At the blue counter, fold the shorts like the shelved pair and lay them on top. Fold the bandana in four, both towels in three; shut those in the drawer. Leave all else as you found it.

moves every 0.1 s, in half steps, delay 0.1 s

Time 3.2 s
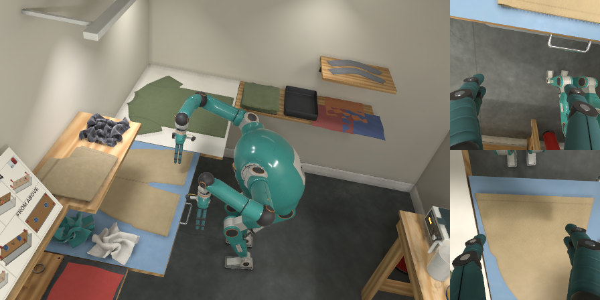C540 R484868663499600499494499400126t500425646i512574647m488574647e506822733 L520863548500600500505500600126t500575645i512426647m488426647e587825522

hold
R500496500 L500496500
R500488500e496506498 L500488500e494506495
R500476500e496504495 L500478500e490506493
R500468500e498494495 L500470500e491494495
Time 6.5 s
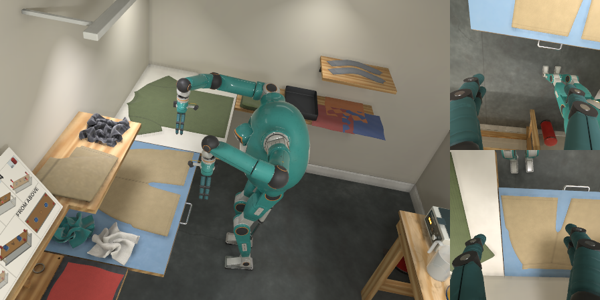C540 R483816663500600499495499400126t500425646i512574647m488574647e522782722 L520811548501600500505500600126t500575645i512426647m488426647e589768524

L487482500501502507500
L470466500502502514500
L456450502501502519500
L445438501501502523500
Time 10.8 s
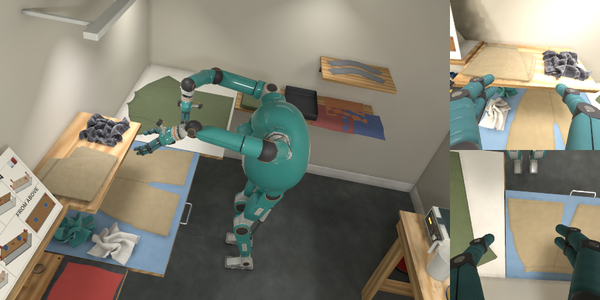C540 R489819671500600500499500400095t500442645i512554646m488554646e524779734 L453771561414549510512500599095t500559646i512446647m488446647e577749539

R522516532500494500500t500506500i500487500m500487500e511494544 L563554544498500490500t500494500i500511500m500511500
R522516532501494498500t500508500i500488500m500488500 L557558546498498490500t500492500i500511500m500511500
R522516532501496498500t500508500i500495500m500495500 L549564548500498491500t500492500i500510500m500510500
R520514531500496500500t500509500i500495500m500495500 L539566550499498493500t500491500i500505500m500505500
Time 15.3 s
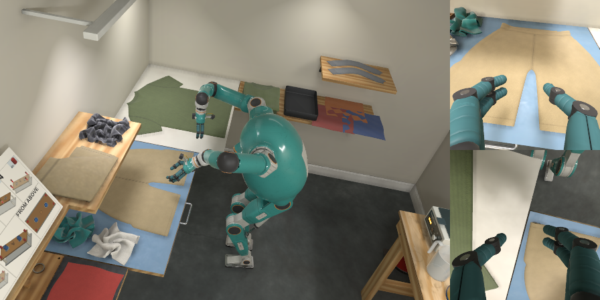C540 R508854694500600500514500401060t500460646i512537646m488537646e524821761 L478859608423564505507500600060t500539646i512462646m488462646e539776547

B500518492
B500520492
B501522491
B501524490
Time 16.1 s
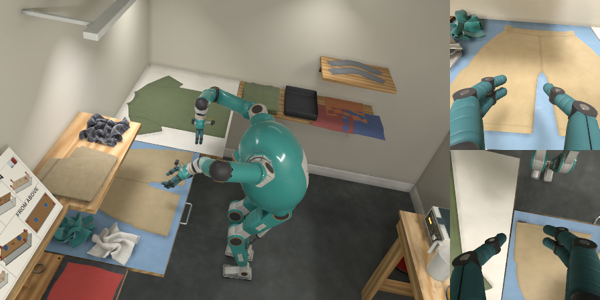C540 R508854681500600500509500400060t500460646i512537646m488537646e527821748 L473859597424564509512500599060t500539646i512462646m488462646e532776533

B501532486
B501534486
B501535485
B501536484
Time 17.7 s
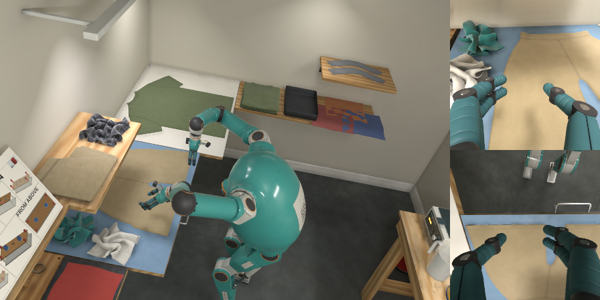C540 R503854635500600500489500401060t500460646i512537646m488537646e535821697 L453859560427564524531500595060t500539646i512462646m488462646e497776486

B501537484
B501536484
B501535485
B501534486
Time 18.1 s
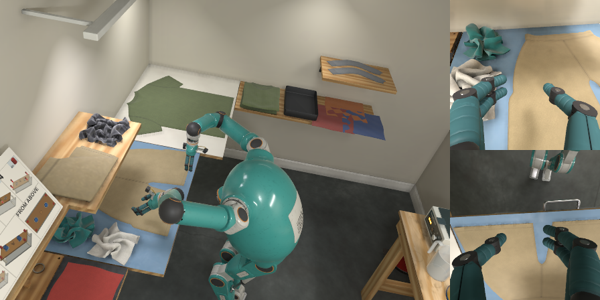C540 R500854623500600500484500401060t500460646i512537646m488537646e535821682 L446859550429564528537500593060t500539646i512462646m488462646e485776473

B501533486
B501532486
B501530487
B501528488
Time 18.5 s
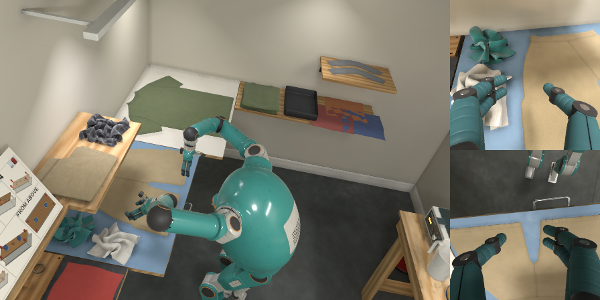C540 R497854613500600500479500402060t500460646i512537646m488537646e535821670 L440859543430564531541500591060t500539646i512462646m488462646e476776464

B501526489
B501524489
B501522490
B500520491
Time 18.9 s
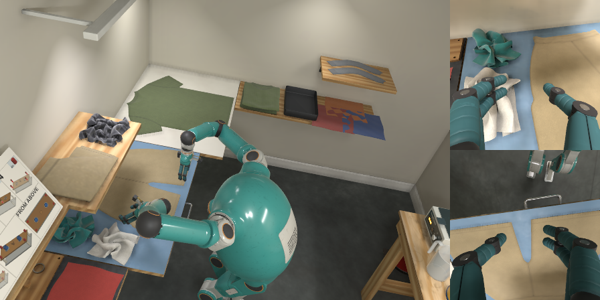C540 R495854606500600500476500403060t500460646i512537646m488537646e535821664 L435859538431564533543500590060t500539646i512462646m488462646e470776459

B500518493
B501516493
B501514494
B500512495
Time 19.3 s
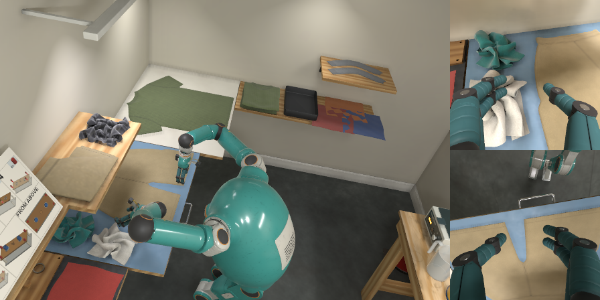C540 R493854601500600500474500403060t500460646i512537646m488537646e534821658 L432859534432564535546500589060t500539646i512462646m488462646e465776455

B500509496
B500506497
B500504499
hold
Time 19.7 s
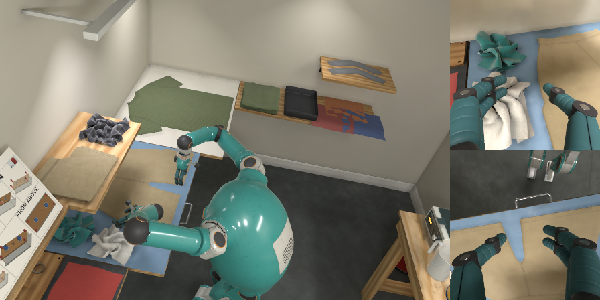C540 R492854598500600500473500404060t500460646i512537646m488537646e534821654 L430859532432564536547500588060t500539646i512462646m488462646e462776452

hold
L500500500
hold
hold
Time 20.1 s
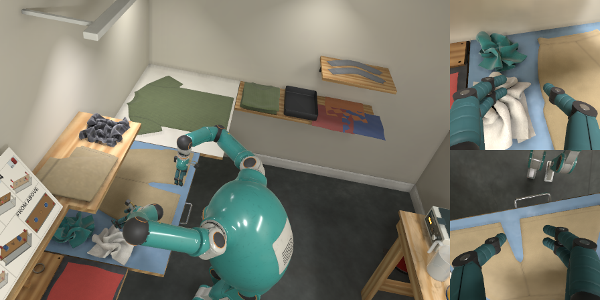C540 R492854598500600500473500404060t500460646i512537646m488537646e534821654 L430859532432564536547500588060t500539646i512462646m488462646e462776452

hold
B492500500
B477500500
B462500500
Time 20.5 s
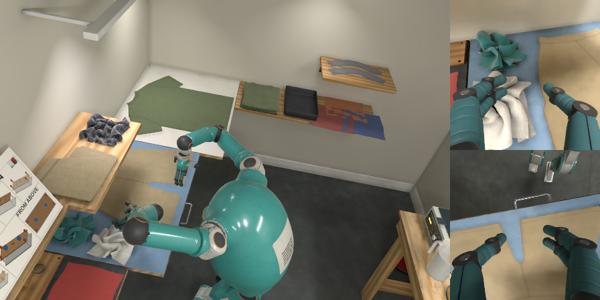C540 R493854598501600500473500404060t500460646i512537646m488537646e535821653 L431860531432565535547500588060t500539646i512462646m488462646e463776451

B452500500
B449500499
B455500499
B467500500
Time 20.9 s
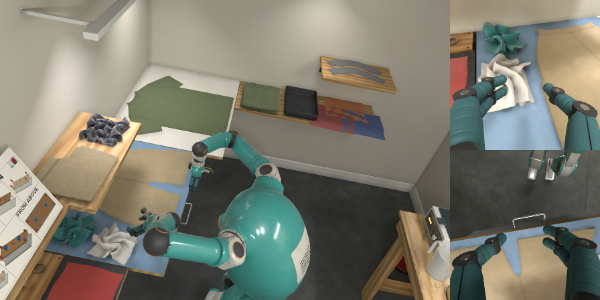C540 R513854587500600500473500404060t500460646i512537646m488537646e552821645 L450859521432564536547500588060t500539646i512462646m488462646e479776443

B482500500
hold
hold
hold
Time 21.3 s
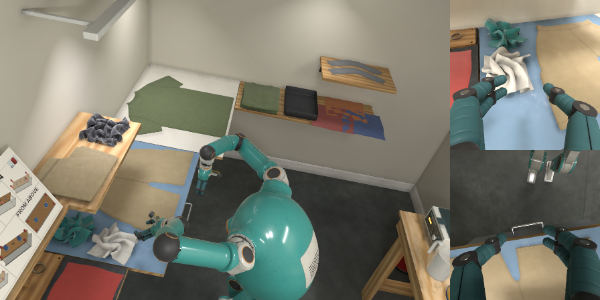C540 R518854585500600500473500404060t500460646i512537646m488537646e560821640 L456859519432564536547500588060t500539646i512462646m488462646e488776438

hold
hold
hold
hold
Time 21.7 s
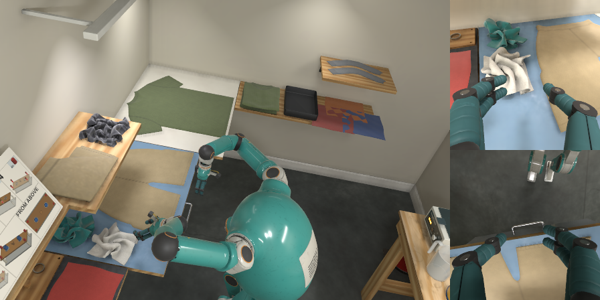C540 R518854585500600500473500404060t500460646i512537646m488537646e560821640 L456859519432564536547500588060t500539646i512462646m488462646e488776438

hold
L498498498
L494496492500498500500
L487494483500494502500
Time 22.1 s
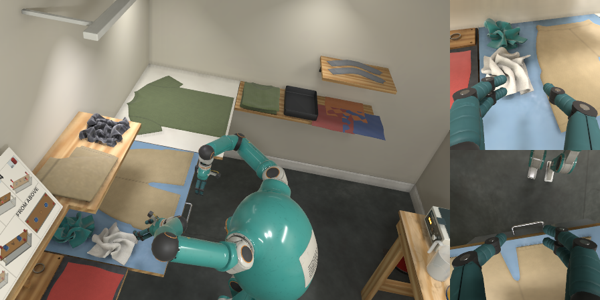C540 R518854585500600500473500404060t500460646i512537646m488537646e560821640 L455859518432564536547500588060t500539646i512462646m488462646e488776438

L479490477502490502500e509496484
L476486469502488502500e513494477
L472482463502486502500e513498471
L470482454502484502500e516498465
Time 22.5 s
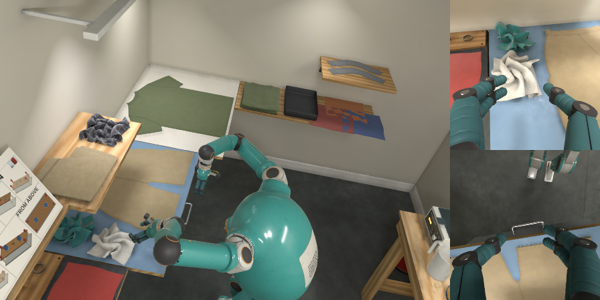C540 R518854585500600500473500404060t500460646i512537646m488537646e560821640 L450856511428563530539500592060t500539646i512462646m488462646e490776432

L469482448504482500500e520500461
L467484444506480500500e520506455
L467484440506478500500e520510453
L471490437508478496500e522516451
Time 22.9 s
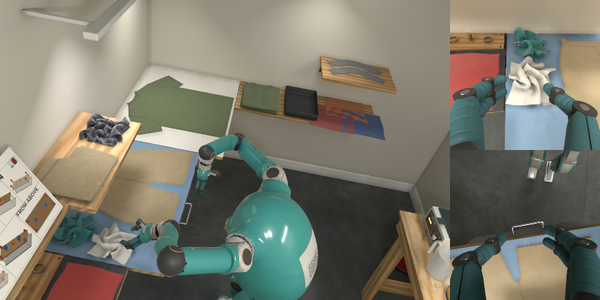C540 R518854585500600500473500404060t500460646i512537646m488537646e560821640 L444852500424561523527497596060t500539646i512462646m488462646e494776425

L477496439510478494500e523520449
L481502443510478493500e518530451
L485508447512478493500e514542453
L488514453512480491500e512546457
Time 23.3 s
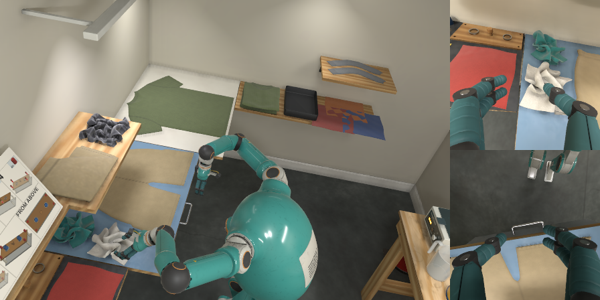C540 R518854585500600500473500404060t500460646i512537646m488537646e560821640 L439852487424563515510488599060t500539646i512462646m488462646e498781414

L492520464513484489500e510548462
L495524476510488491500e504552468
L497526488508494492500e499556476
L496528500506498492500e493558480
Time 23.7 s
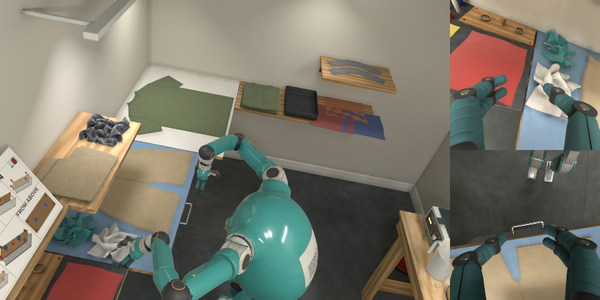C540 R518854585500600500473500404060t500460646i512537646m488537646e560821640 L437856480427568513498479598060t500539646i512462646m488462646e500793405

L496526510504502496500e486558491
L497524520502504498500e482556497
L501524530500508498500e478556505
L502522540498510500500e471550515
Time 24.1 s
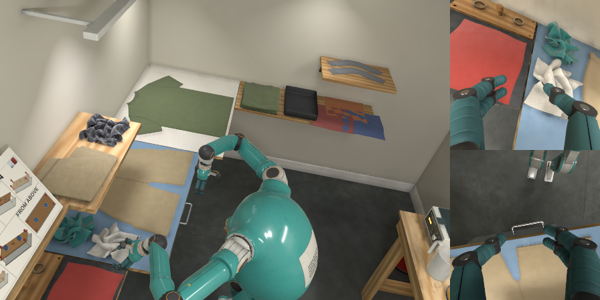C540 R518854585500600500473500404060t500460646i512537646m488537646e560821640 L436863484430570517500476597060t500539646i512462646m488462646e496808403

Re498504500 L504520548496514502500e467546524
L505518554494516502500e464544532
L507512560494518502500e464536534
L511510565494518504500e462530542
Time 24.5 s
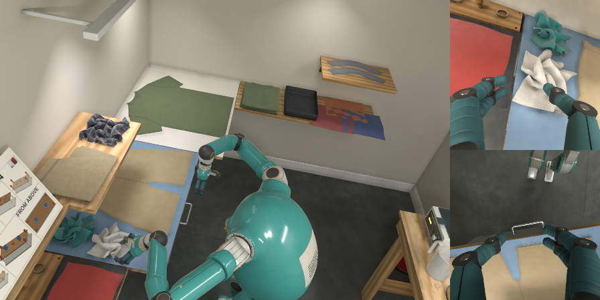C540 R518854585500600500473500404060t500460646i512537646m488537646e560821640 L437867495432570522511480597060t500539646i512462646m488462646e489818409

L515508565494520504500e464522544
L517504565492522506500e466516544
L517500565492520508500e466512546
L517498563492520508500e468506548
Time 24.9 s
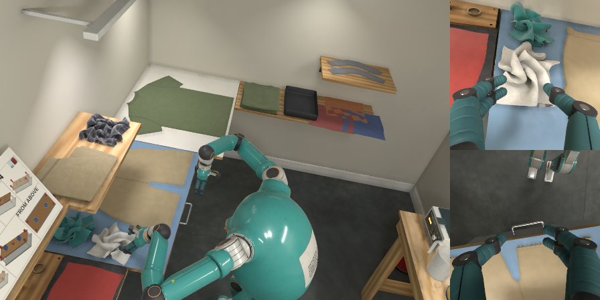C540 R518854585500600500473500404060t500460646i512537646m488537646e560822640 L440868508433569527525486596060t500539646i512462646m488462646e483821417

L517498557490520507500e472504547
L517496553490518507500e474498545
L516494549490518507500e476494543
L516492543492516510500e480492539
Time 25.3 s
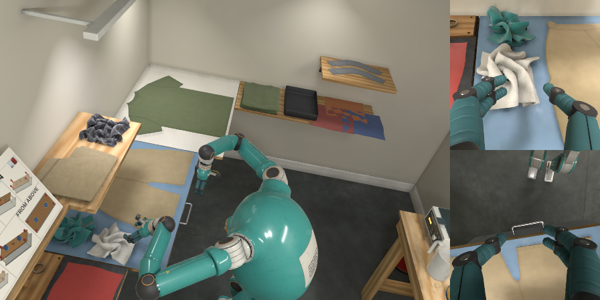C540 R518854585500600500473500404060t500460646i512537646m488537646e560821640 L444867521433567532539495592060t500539646i512462646m488462646e476822427

L514492535492514508500e484492533
L513492531494512508500e487490529
L511496525494510506500e489492525
L509494520496508506500e491490520
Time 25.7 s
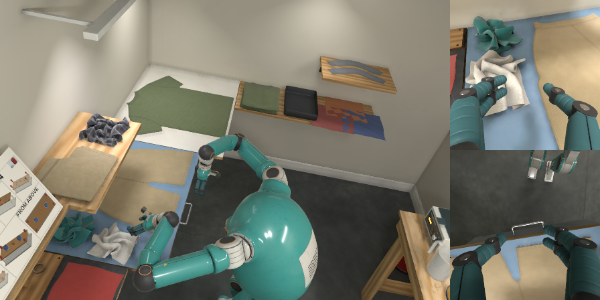C540 R518854585500600500473500404060t500460646i512537646m488537646e560822640 L447866528432565535548504588060t500539646i512462646m488462646e472820435

L505496514496504504500
L504498508498502502500
hold
hold
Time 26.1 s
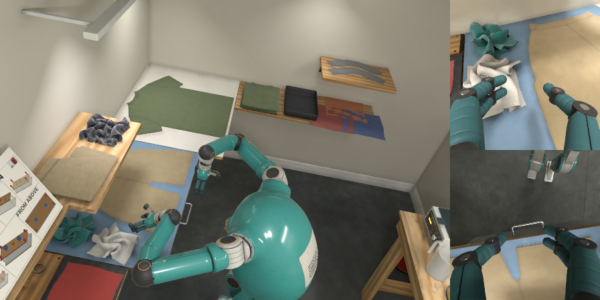C540 R518854585500600500473500404060t500460646i512537646m488537646e560822640 L448865531432564535551507586060t500539646i512462646m488462646e471819439

hold
B506500500
B520499500
B536499500
B547499500
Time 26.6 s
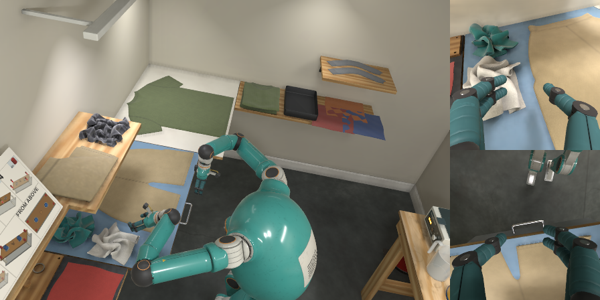C540 R516853586500600501473501404060t500460646i512537646m488537646e557822642 L446864532431564535551507586060t500539646i512462646m488462646e468819440

B551498500
B548498500
B538499500
B523500500
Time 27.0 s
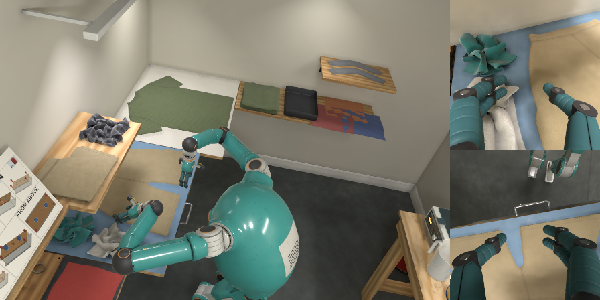C540 R497854597501600500473500404060t500460646i512537646m488537646e539822652 L426865543432564535551507586060t500539646i512462646m488462646e449819451

hold
hold
hold
hold
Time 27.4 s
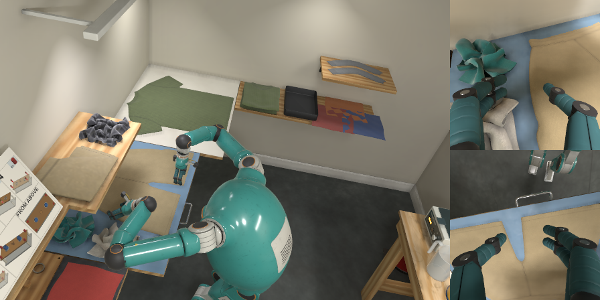C540 R492854599500600500473500404060t500460646i512537646m488537646e533822655 L421865546432564535551507586060t500539646i512462646m488462646e444819453

hold
hold
hold
R497504482e488490493 L494504510
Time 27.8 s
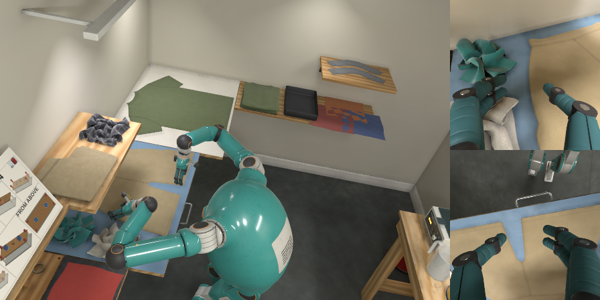C540 R492854599500600500473500404060t500460646i512537646m488537646e534822655 L421865546432564535551507586060t500539646i512462646m488462646e444819453

R490510461e475476487 L481512521
R483514441500498500500e459462474 L470518533498502498500
R478518425e448458463 L464522540496502498500
R476520417e440474453 L460522544
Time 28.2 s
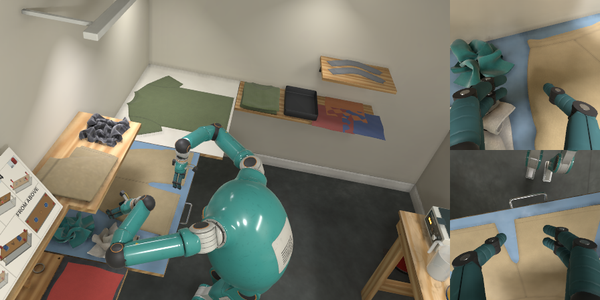C540 R489856590500600501473501404060t500460646i512537646m488537646e525814650 L416867551433565535551507586060t500539646i512462646m488462646e442822459

R478522417500498500500 L460526544498502500500
R478524419 L462522544498502500500
R478530421498498502500 L464524542498502498500
R478538425 L468524540498502498500
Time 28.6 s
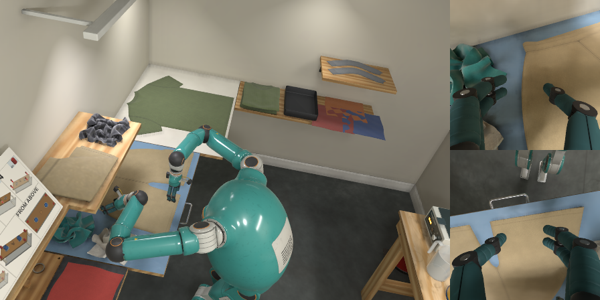C540 R485861574501600501474501403060t500460646i512537646m488537646e515815640 L409872559433566534552509585060t500539646i512462646m488462646e441825466

R477546429 L470524537496502500500
R477550433500498500500 L472524533
R477554433 L472526531496500500500
R477556435 L475526529
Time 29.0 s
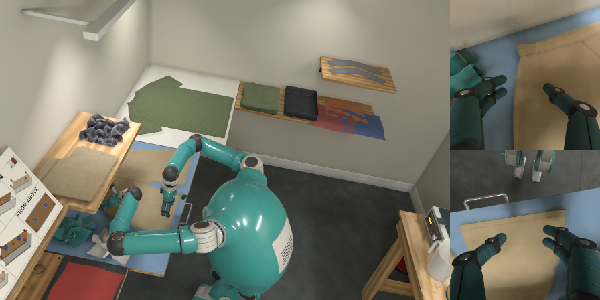C540 R480870558501600501475501403060t500460646i512537646m488537646e505821627 L402878568434568533553510584060t500539646i512462646m488462646e440828474

R479554437498498502500 L476524531498502500500
R482542449 L481518525498502500500
R488530463 L485512517
R493516482 L492506508498500500500
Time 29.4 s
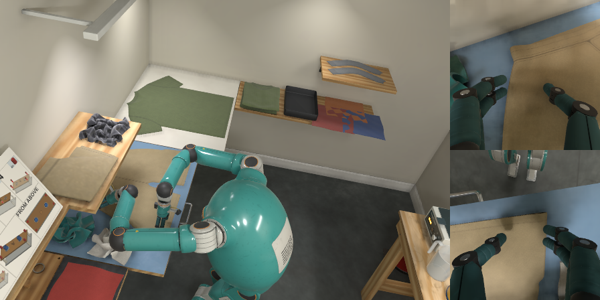C540 R475882544500600500476500403060t500460646i512537646m488537646e499828613 L396883574435569532554512584060t500539646i512462646m488462646e441831483

hold
hold
hold
R500500500 L500502500
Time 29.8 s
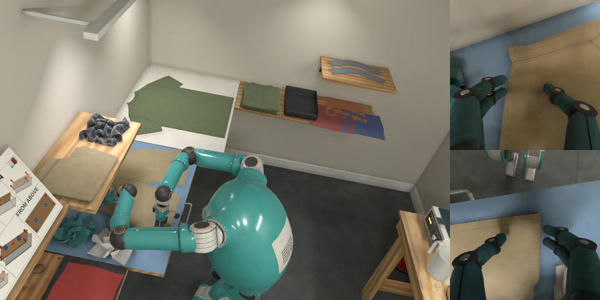C540 R474884542500600500476500403060t500460646i512537646m488537646e499828612 L395884575435569532554512583060t500539646i512462646m488462646e441831483

R500502500 L500504500
R500506500 L500506500
R500508498 L500506500
R500508498 L500508498
